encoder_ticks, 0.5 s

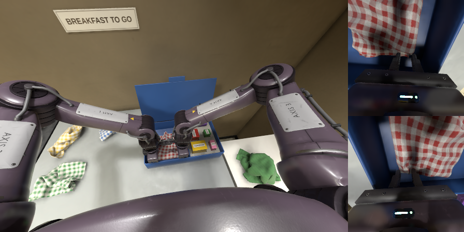R joints 92 21 -125 109 -57 -9 84, 364 -82 23, 0 0 -100, 100 1 0, 30. L joints 93 17 -126 108 -56 -8 88, 363 63 23, 0 0 -100, -100 -1 0, 30. Torso joints 767. Base. Head -8 52. Camera 131 -11 671, 61 -9 -79, -14 -99 0
3096,2291,622,3294,1405,1943,3003,30,3104,2241,614,3277,1416,1959,3054,30,767,0,0,2048,1957,2638

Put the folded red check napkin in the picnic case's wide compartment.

3167,2342,668,3369,1343,1992,3035,30,3179,2307,657,3367,1365,1997,3074,30,767,0,0,2048,1957,2638
